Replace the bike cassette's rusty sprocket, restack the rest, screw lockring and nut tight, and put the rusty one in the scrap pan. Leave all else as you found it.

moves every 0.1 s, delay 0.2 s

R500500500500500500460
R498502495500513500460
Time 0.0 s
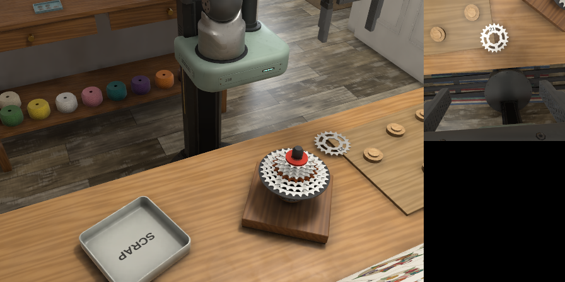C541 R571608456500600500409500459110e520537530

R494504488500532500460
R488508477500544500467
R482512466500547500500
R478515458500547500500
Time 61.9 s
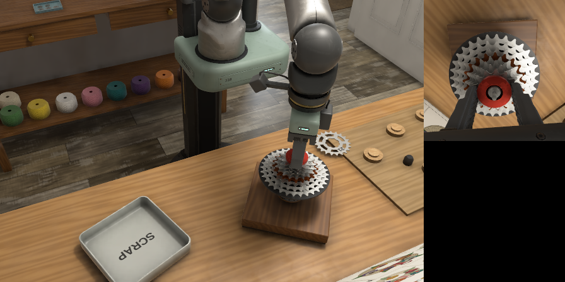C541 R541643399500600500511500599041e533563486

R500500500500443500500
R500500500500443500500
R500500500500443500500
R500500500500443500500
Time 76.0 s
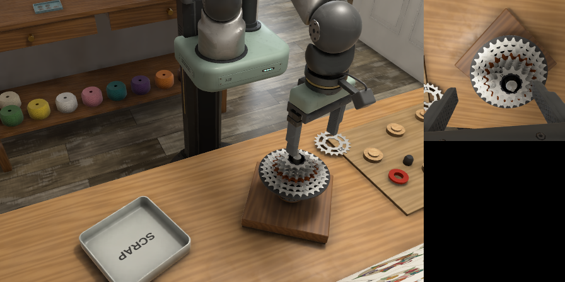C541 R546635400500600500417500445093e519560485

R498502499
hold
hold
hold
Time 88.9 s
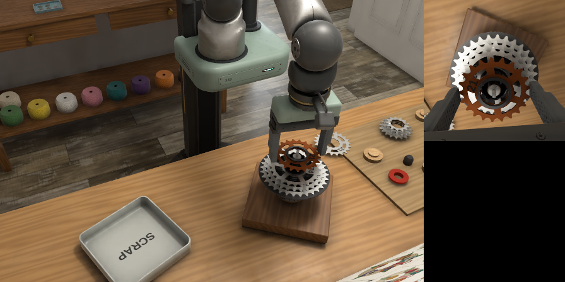C541 R541640399500600500402500480086e521561484

R527496518500497500500
R536510524500498500500
R541517527500498500500
R543519528500497500500
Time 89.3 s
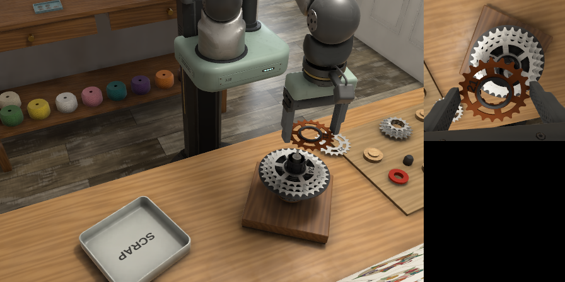C541 R548632403500600500403500476086e523558489

R543518528500497500500
R542519527500497500500
R542519527500497500500
R542520528500498500500
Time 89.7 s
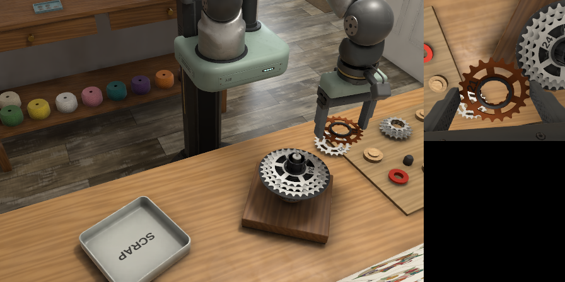C541 R567640416500600500404500472086e530555494

R541524527500498500500
R537529524500497500500
R530535519500497499500
R521538514500497499500
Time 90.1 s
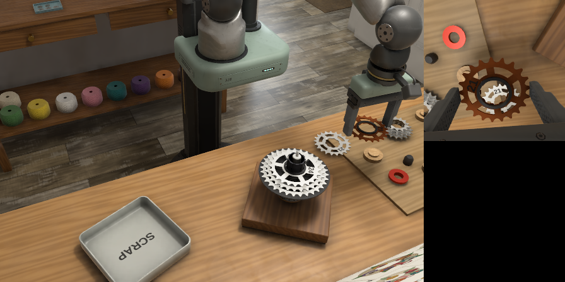C541 R585650428499600500405499469086e538556496

R511531507500497500500
R504522503500498500500
R501511500
hold
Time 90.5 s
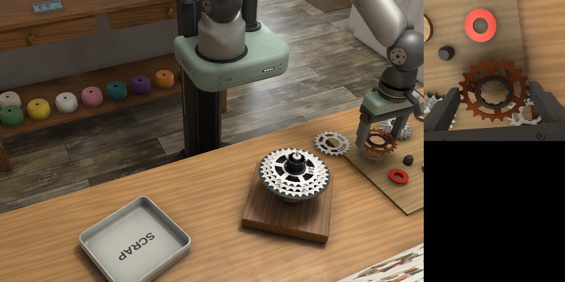C541 R595665434500600500407500464086e544561494

hold
hold
hold
hold
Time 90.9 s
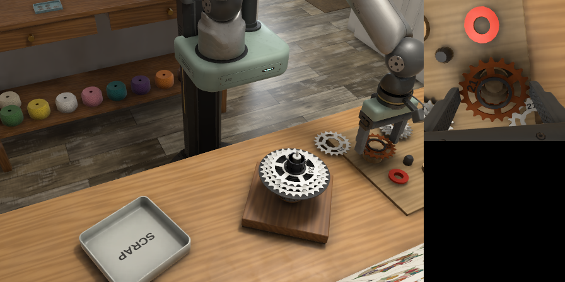C541 R595668434500600500407500464086e545562493

hold
R500505500
R500511500
R500512500
R499510501
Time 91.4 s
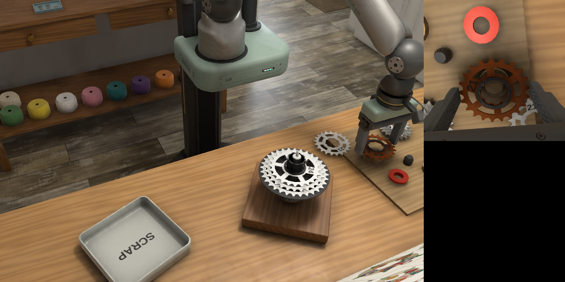C541 R595669434500600500407500464086e545563493

R500508501
R500507500
hold
R500501500
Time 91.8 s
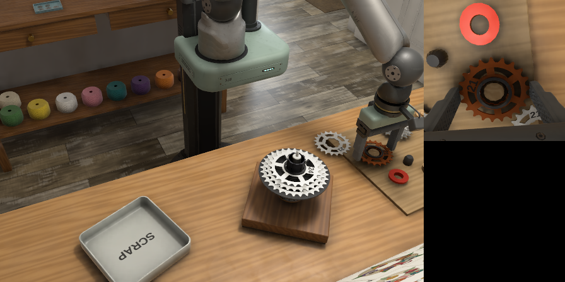C541 R595674434500600500407500464086e546564492

hold
hold
R500501500500499500510
R500501500500499500506
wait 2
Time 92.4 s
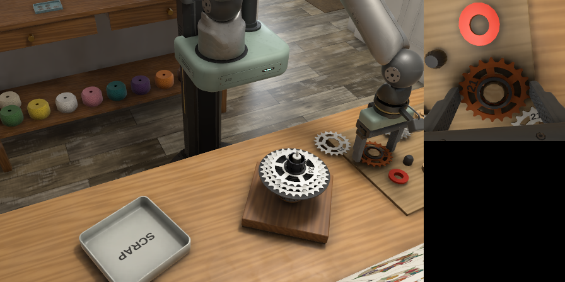C541 R595674434500600500407500463086e546565491

hold
hold
hold
hold
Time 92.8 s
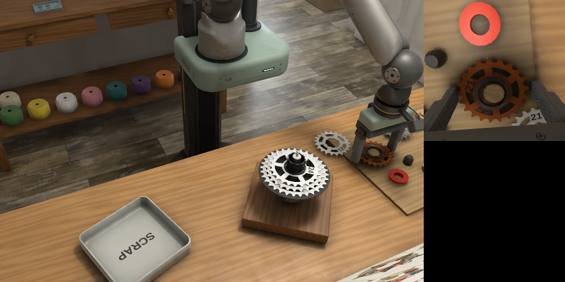C541 R595674434500600500407500463092e546565491

R500493500
R499486501500501500500
R492480504
R484479509500501500509
R474483515
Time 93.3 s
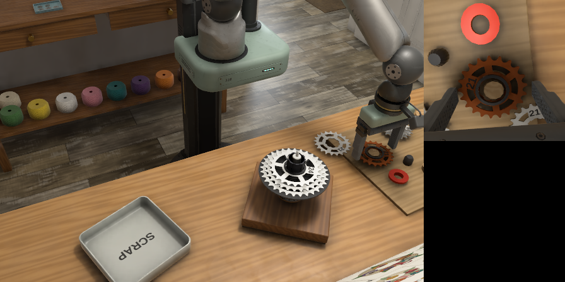C541 R595672434500600500407500463092e546564492

R466491519500501500500
R464499519
R469504517
R480508512501501501500
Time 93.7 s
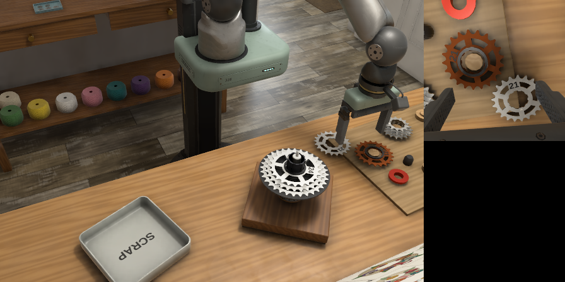C541 R584664440500600500406500465101e538555499

R490509506
R496506502500501500500
hold
R500500500
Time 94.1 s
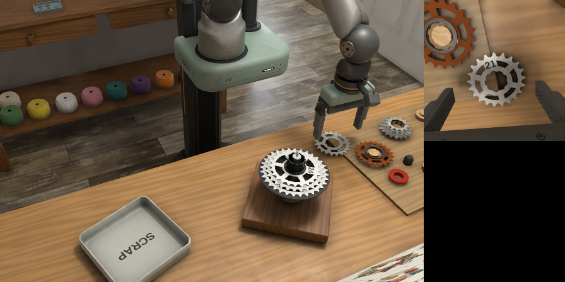C541 R575667446500600500406500466101e534551502

hold
hold
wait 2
R500506500
R499512501
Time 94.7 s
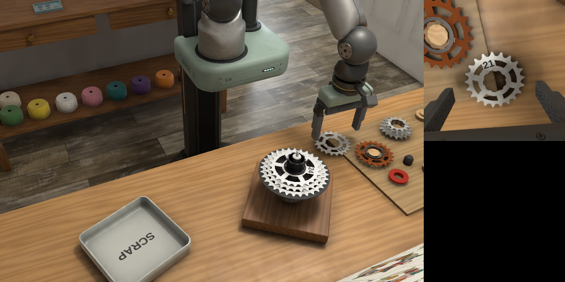C541 R574668446500600500406500466101e534551502

R499516501
R500516500
R500513500
R500508500
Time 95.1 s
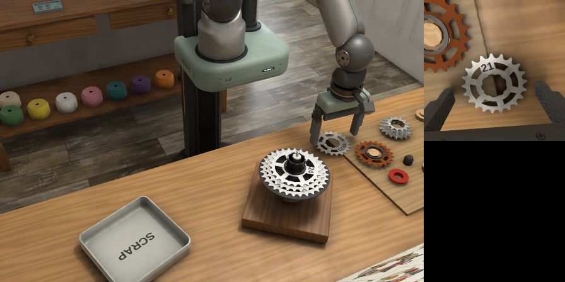C541 R574673446500600500406500466101e535553500

R500504500
R500502500
hold
hold
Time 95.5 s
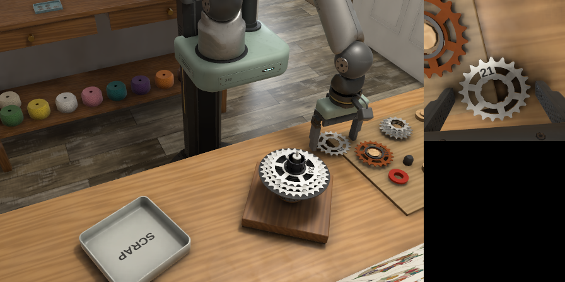C541 R574676446500600500406500466101e536554499

R500501500500500500460
R500500500500500500460
R499500500500500501460
R499500500500500500490
R500501500500500500490
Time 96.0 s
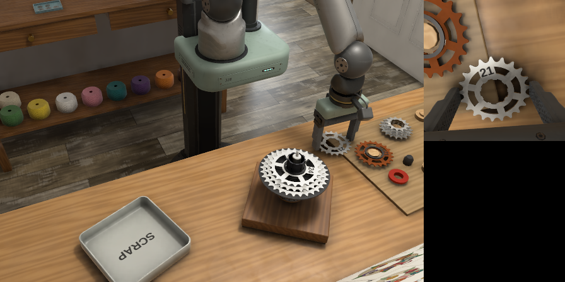C541 R575676446500600500406500466085e536554498

R500501500500500500490
hold
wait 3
R500494500500498501500
R500486500500496501500
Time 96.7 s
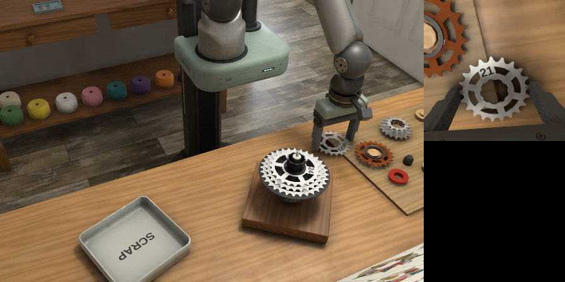C541 R574676446500600500406500466085e536554499

R500473500500493500500
R500462499500490500500
R499453498500489500500
R497449495500489500500
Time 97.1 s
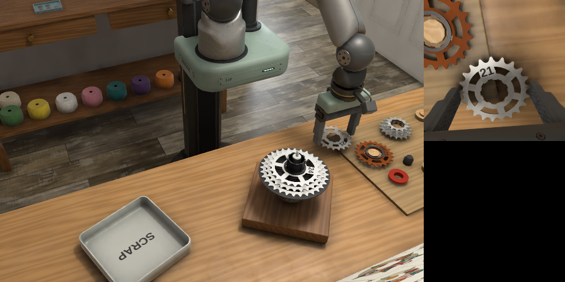C541 R574670446500600500408500460085e534552501

R491451487500489500500
R484457477500488500500
R477468466501488500500
R472480459501489500500
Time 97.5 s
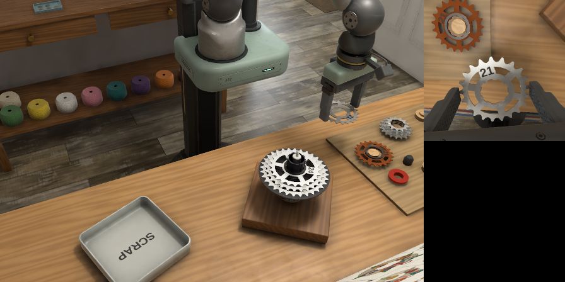C541 R572648443500600500416500445085e527546509

R470488456500489500500
R469490456499488500500
R469491456499488500500e487515473
R469492455500489500500
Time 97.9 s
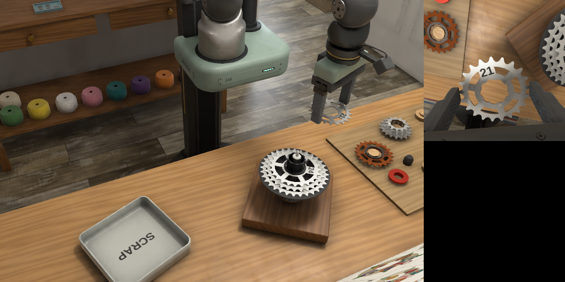C541 R561638426500600501428501431085e523548502

R470494457500489500500
R473498461499488500500
R481504473499488500500
R489509485500490500500
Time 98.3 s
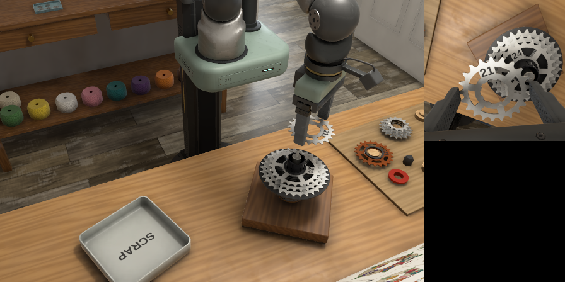C541 R547634407500600501441501419085e518556490

R496507494500494501500
hold
hold
hold
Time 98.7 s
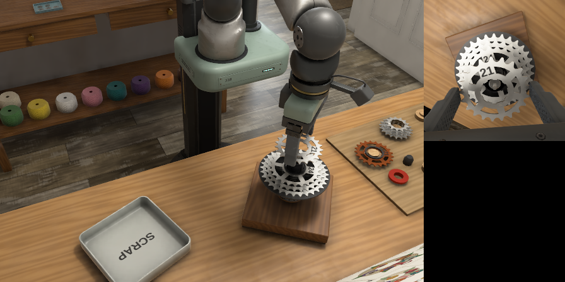C541 R541637399500600501454500411085e516561484

hold
R500500500
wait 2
R500506500
R500513500
R500515500
